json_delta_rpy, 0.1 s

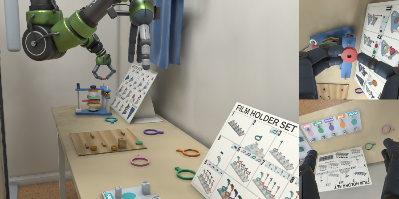R 302 -469 401, 0 1 -100, 14 99 1, 126, tips 0 -75 146, 12 74 147, -12 74 147. L 445 597 180, 0 0 -100, 100 -1 0, 23, tips 0 22 128, 12 -18 130, -12 -18 130. Base. Camera 36 -1241 481, 35 91 -22, 94 -35 3

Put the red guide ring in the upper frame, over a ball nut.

{"left": {"position": {"x": -0.5, "y": 1.1, "z": -5.5}, "rotation": {"roll": 0.3, "pitch": -0.2, "yaw": 0.0}, "grip": 0.06}}
